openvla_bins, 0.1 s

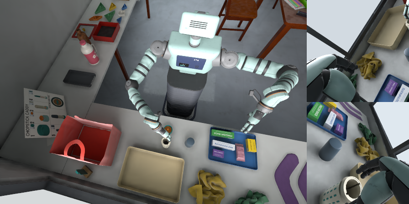R 78 224 996, 8 41 91, 72 60 -34, 70, tips 12 -2 105, 18 80 105, 3 81 105. L 489 111 780, 8 42 90, 52 -79 32, 81, tips 13 10 103, 18 -89 104, 3 -89 105. Base. Camera 1183, -7 -42 -91

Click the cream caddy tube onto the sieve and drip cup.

126 135 125 129 130 133 228 128 128 128 128 128 128 128 128 128 128 128 128 128 128 128 255 128 128 128 128 128 128 128 128 128 128 128 128
